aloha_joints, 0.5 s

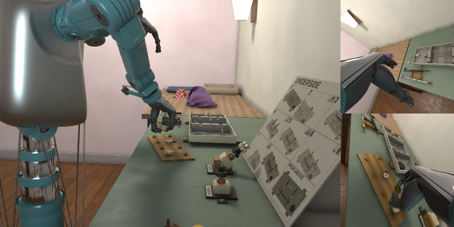R joints 75 109 -120 140 5 -37 81, 270 -402 66, 0 0 -100, 100 -9 0, 7, tips 18 31 106, 18 62 108, 7 44 65. L joints 92 -8 -63 90 44 -115 77, 464 -91 347, 0 0 -100, -100 0 0, 96, tips 15 12 123, 21 -106 124, 4 -106 125. Torso joints 324. Base. Camera -416 -1132 332, 69 70 -19, 72 -70 2
[1.608, -0.142, -1.093, 1.567, 0.761, -2.012, 1.335, 1.00, 0.015, 0.012, 0.123, 0.021, -0.106, 0.124, 0.004, -0.106, 0.125, 1.317, 1.898, -2.089, 2.437, 0.089, -0.648, 1.410, 0.07, 0.018, 0.031, 0.106, 0.018, 0.062, 0.108, 0.007, 0.044, 0.065, 0.324, 0.000, 0.000, 0.000]

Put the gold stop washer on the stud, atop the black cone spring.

[1.608, -0.142, -1.093, 1.566, 0.761, -2.011, 1.335, 1.00, 0.015, 0.012, 0.123, 0.021, -0.106, 0.124, 0.004, -0.106, 0.125, 1.119, 2.197, -1.793, 2.367, 0.448, -0.408, 1.210, 0.04, 0.018, 0.032, 0.105, 0.019, 0.058, 0.106, 0.007, 0.044, 0.064, 0.324, 0.000, 0.000, 0.000]
